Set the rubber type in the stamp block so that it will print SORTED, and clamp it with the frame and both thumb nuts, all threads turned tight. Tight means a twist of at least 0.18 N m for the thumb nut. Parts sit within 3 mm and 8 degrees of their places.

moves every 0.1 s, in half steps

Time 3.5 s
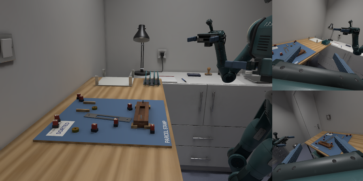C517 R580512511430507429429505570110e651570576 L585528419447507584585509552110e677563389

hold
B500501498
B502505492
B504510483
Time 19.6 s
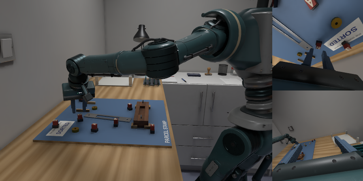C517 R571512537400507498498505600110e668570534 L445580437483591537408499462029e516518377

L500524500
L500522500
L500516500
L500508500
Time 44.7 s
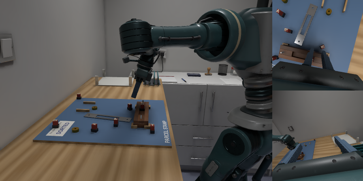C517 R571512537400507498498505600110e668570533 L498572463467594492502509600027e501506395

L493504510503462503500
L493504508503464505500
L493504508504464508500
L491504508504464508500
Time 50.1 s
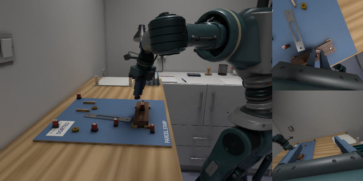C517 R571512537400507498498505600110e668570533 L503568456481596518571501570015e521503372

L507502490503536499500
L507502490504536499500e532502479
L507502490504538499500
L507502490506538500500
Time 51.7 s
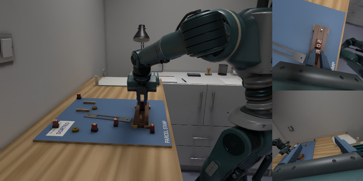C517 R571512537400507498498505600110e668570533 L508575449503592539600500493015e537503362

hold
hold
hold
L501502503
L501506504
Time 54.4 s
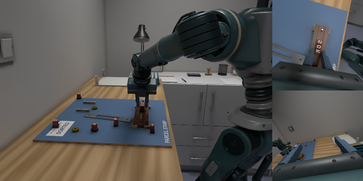C517 R571512537400507498498505600110e668570533 L508577450502592539600501493024e536503363

L502466492496512505500
L505476485493522508500
L507488477491528510503
L507492471490532512500e516494497
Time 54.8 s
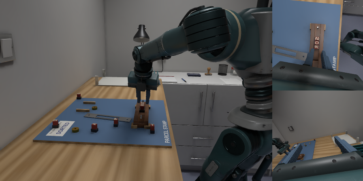C517 R571512537400507498498505600110e668570533 L509572445502594533597507475027e538501361

L507494471488534513500e514494496
L507494471488534511500e514490494
L507496471488536511500e514488496
L507496471489536509500
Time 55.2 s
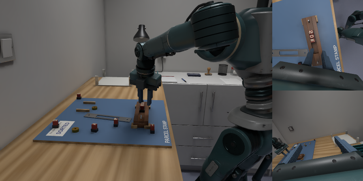C517 R571512537400507498498505600110e668570533 L511571439501597524585512449027e542499360

L507496471487534508500
L505494472489534507503
L506496473490536505500
L507500471491536503500
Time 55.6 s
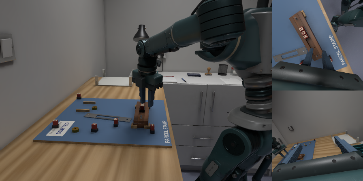C517 R571512537400507498498505600110e668570533 L512570433501599517570511430030e545495360

L507502471492536500500e509494499
L505504470493536496500e504498501
L507508471494536494500
L506508473496536492500
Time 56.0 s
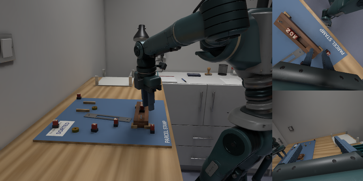C517 R571512537400507498498505600110e668570533 L513571426508599509545505411030e546494359

L506508473497536491500
L507508471497536491500
L507508471499538491500
L506506473499536491500e497500501
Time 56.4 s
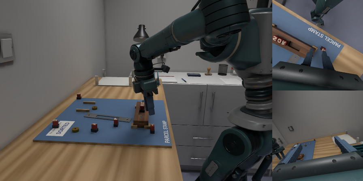C517 R571512537400507498498505600110e668570534 L515573419517598504519500402030e546492360

L505508472499536491500e498502499
L506512475500532492500
L505516478500526492500
L504520489499516496500
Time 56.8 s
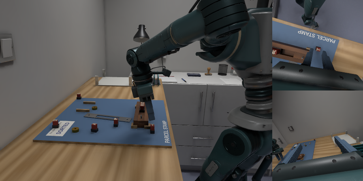C517 R571512537400507498498505600110e668570533 L516576414523597499497500400030e545492360

L501520496
L501512498
L500504500500500500500
L500500500
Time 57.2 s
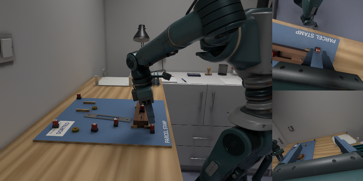C517 R571512537400507498498505600110e668570533 L516578414524597499495500400030e544492360

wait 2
L498502499
L498508499
L501516498500498500500
L501524498
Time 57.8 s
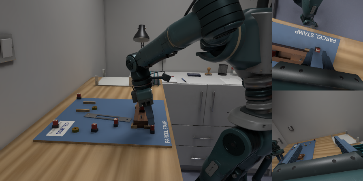C517 R571512537400507498498505600110e668570533 L516580414524597499495500400030e543492361

L500524500
L500522500
L500516500e496510499
L500510500
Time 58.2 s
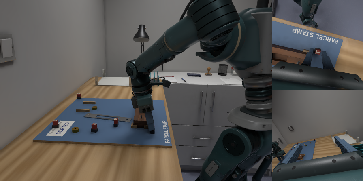C517 R571512537400507498498505600110e668570533 L516585414524597499496500400030e541494361

hold
hold
L500500500500500500481
hold
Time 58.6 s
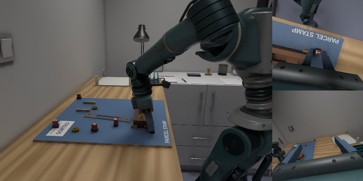C517 R571512537400507498498505600110e668570533 L516586414524597499496500400028e541494361

hold
hold
hold
hold
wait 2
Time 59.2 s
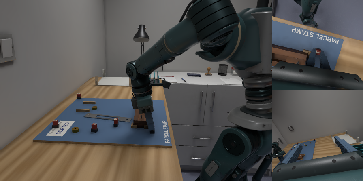C517 R571512537400507498498505600110e668570533 L516586414524597499496500400015e541494361

L500486500
L500472500
L500458500
L499450502500496500500
